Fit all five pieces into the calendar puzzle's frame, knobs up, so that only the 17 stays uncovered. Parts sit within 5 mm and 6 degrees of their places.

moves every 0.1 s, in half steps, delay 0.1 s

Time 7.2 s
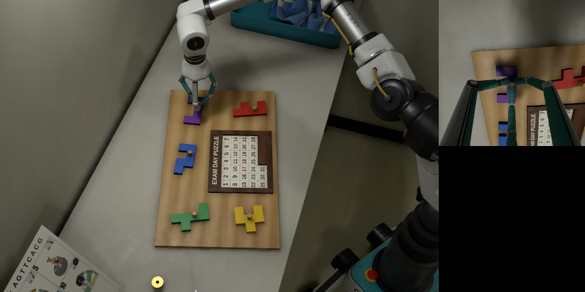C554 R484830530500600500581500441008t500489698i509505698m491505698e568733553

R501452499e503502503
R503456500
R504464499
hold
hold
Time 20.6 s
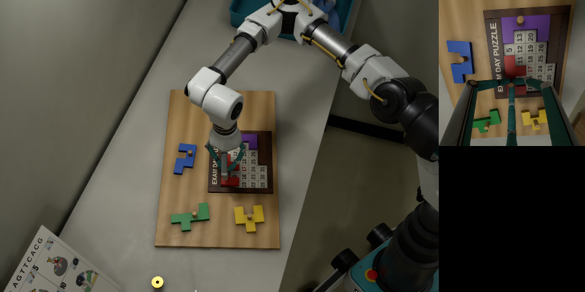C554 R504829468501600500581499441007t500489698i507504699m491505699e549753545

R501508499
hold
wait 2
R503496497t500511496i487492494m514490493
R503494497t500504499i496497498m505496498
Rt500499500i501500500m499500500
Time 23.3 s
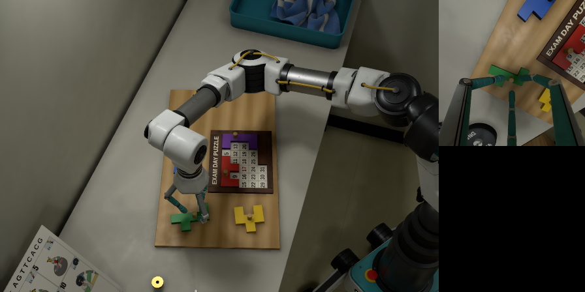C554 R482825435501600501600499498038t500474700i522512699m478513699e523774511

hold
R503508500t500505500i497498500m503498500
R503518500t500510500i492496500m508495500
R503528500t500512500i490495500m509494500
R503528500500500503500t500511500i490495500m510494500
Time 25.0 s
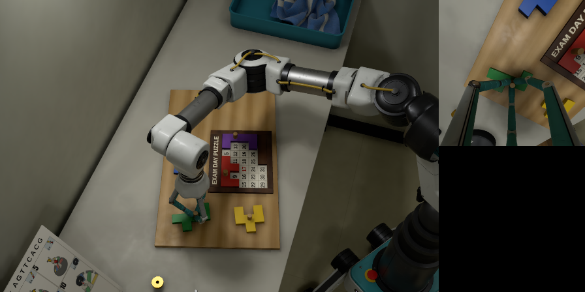C554 R482831436499600500600501498007t500492699i509506698m490505698e524775512

R501460499
R504452499
R504456499
R504464499i481489492m520490492
hold
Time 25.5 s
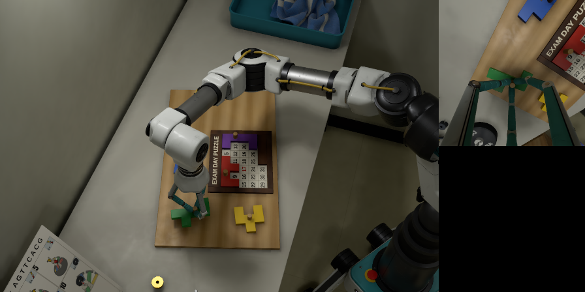C554 R482824436499600500600501498007t500492699i509506698m490505698e523774512

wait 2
R501496499
hold
Ri480490491
R508492506500494500500
R521484516500484500500
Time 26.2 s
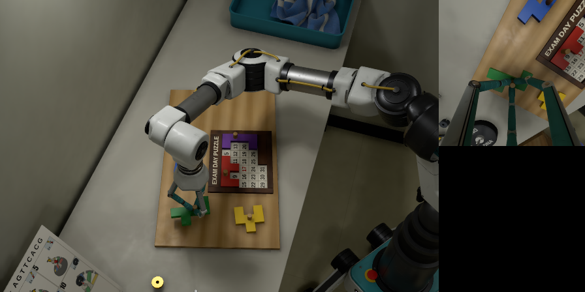C554 R482822436499600500600501498007t500492698i509506699m490505699e523773511

R540480537500464500500
R563480562501442499500
R580486581501422499500
R592492594501412499500
R598494600501406499500
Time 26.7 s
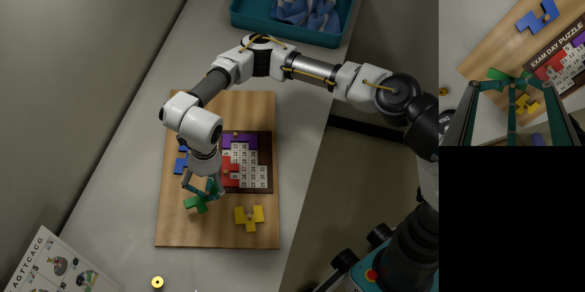C554 R492819446499600500595501533007t500492698i509506699m490505699e528770521

R599496602502404496500
R601496600502402496500t500513495m521491491
R601498600502404496500
R597500596500408497500
R589504587500416497500e626404569
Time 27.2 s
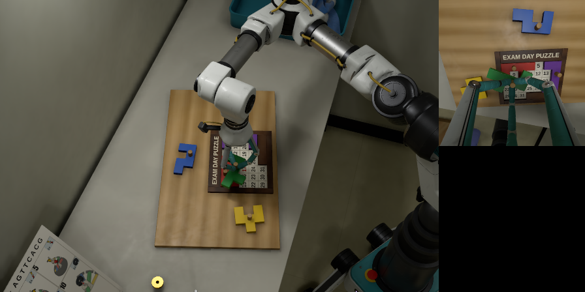C554 R512819468500600502552499585007t500492698i509506699m491506699e549754545

R570514566500434497500e600430546
R545532543500456497500e563458524
R523540522e529478508
R510540507e507494502
R503526500
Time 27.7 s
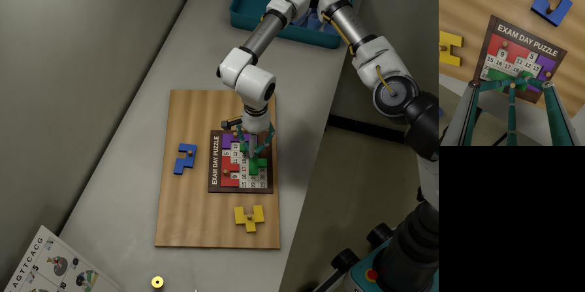C554 R523825480501600502517498599007t500492698i509506699m491506699e567739554

R503512500
R503502500500500500500
R501498499
Ri479490491
hold
hold
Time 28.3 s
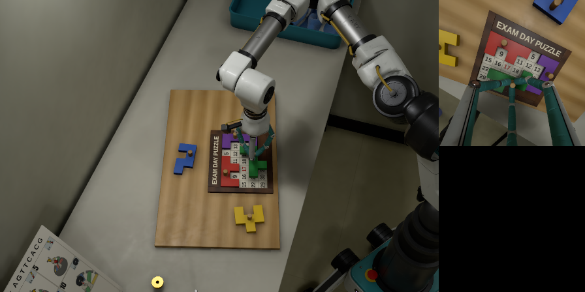C554 R523827480501600502516498599007t500492698i509506699m491506699e567740554

R503500497
R503502497
R503506497
R501508499
R503510500
R503510500500502500500
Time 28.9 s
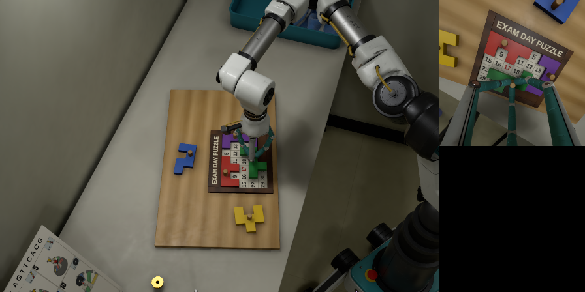C554 R523828479501600502516498599007t500492698i509506699m491506699e566740554

R503510500
R503508500
R504506499
hold
hold
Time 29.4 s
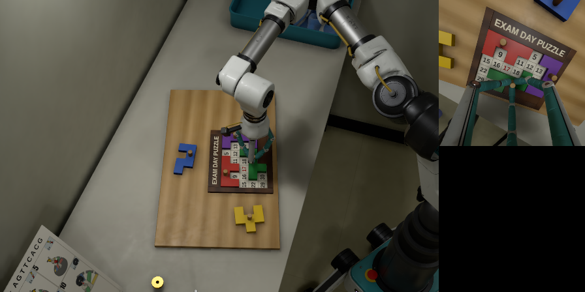C554 R523831480501600502517498598007t500492698i509506699m491506699e566740554

Rt500512496i479491491
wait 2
R501498499t500506498i489495496m511495496
R501496499t500500499i500499500m500500501
Rt500499500i501500500m499500500
Rt500498500i501501500m499501500
Rt500498500i501501500m499501499
R503494500t500497500i502501500m498501500
R503478500t500490500i507504500m493504500
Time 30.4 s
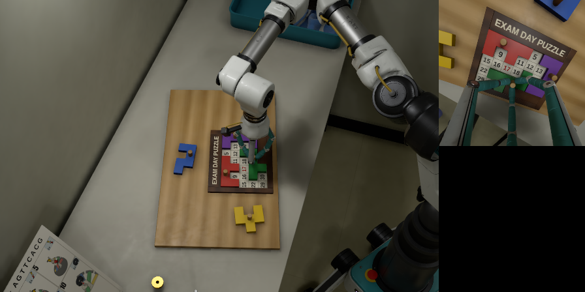C554 R523831480501600502517498598013t500489698i512508699m488507699e566740554

R500460500500498500500t500487501i510506500m490506500
R489446500500490500500t500489501i509504500
R470444503500478500500m495502500
R436454507499456499500t500498500
R403468513499434499500t500499500
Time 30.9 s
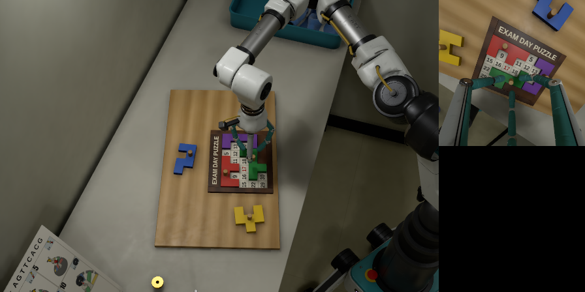C554 R520823480501600502510498599038t500475699i522513699m478513699e566740554

R376482516497416500500
R366492517497408500500
R362498519499406501500
R368502519499408501500
R386512515500420503500
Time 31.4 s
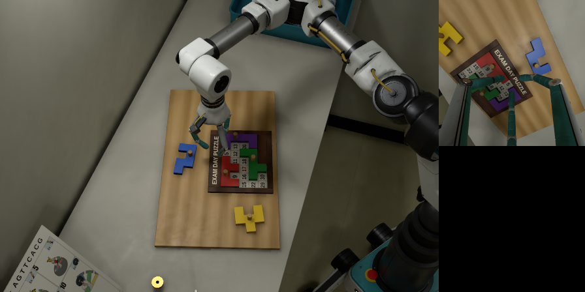C554 R494820483502600500452501588038t500475699i522513699m478513699e555748549

R410518512500436503500
R444522508500458503500
R472520505500476503500
hold
R500504500
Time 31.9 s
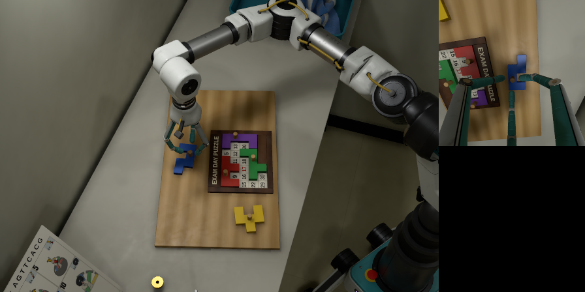C554 R478824485501600500424501564038t500475699i522513699m478513699e546756543

hold
hold
R503508500t500505500i496498500m504498500
R501518501500500503500t500511500i491495500m509495500
R501528501t500512500i490495500m509495500
R503528500t500511500i490495500m509495500
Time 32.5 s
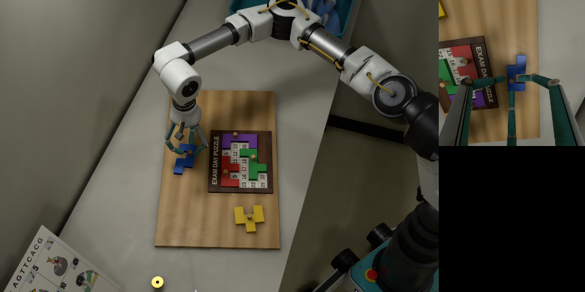C554 R478826485500600500423500564029t500480699i519511699m481511699e546756543

R503522500t500505500i496498500m503498500
R503514500t500499500i496498500m503498500
Rt500502499i498498499m502499499
Rt500509497i490494496m510494496
Rt500516495i483490493m517491493
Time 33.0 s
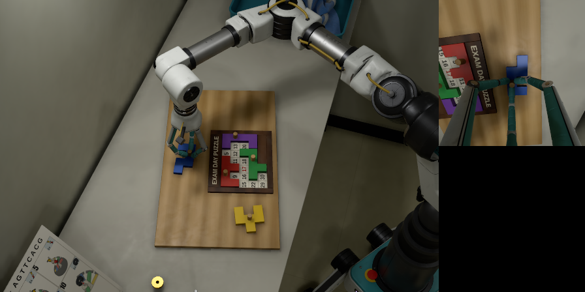C554 R478831486500600500423500564011t500488699i510506699m489506699e547756543

Rt500514495i483490493
Rt500510496i487492494m513493495
hold
Rm513492495
R501494499
R501486499
R503474497
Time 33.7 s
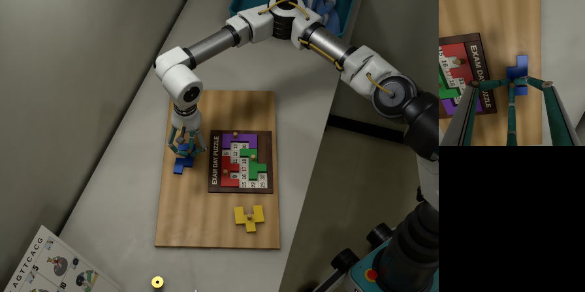C554 R478831486500600500423500564008t500491699i509506699m490506698e547756543

R503462497
R504452499
R503456500
R503464500
hold
